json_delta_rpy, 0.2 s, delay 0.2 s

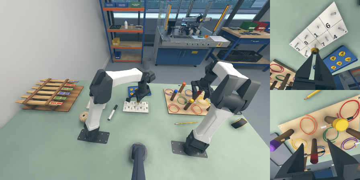R 375 -409 917, 1 1 -100, 6 100 1, 75. L 329 33 873, 7 -8 -99, 74 67 0, 11. Camera -81 9 1444, 67 8 -74, 12 -99 0

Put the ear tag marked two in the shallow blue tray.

{"left": {"position": {"x": 30.3, "y": -5.1, "z": 1.3}, "rotation": {"roll": 0.0, "pitch": -0.2, "yaw": 2.2}, "grip": 0.01}}
